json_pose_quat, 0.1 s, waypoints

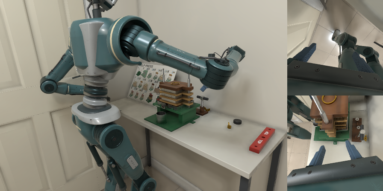R 433 -290 976, -14 59 -79, 97 24 0, 62. L 119 270 716, -3 -11 -99, 29 -95 9, 110. Base. Camera -377 -803 1239, 59 75 -30, 77 -63 -7
{"right": {"position": [0.433, -0.290, 0.976], "rotation": [0.253, -0.585, -0.744, -0.200], "gripper": 0.062}, "left": {"position": [0.119, 0.270, 0.716], "rotation": [0.051, 0.988, 0.145, -0.023], "gripper": 0.110}, "base": [0.000, 0.000, 0.000]}

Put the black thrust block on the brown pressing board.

{"right": {"position": [0.467, -0.326, 0.932], "rotation": [0.194, -0.501, -0.835, -0.116]}, "left": {"rotation": [0.051, 0.988, 0.146, -0.022]}, "base": [0.000, 0.001, 0.001]}
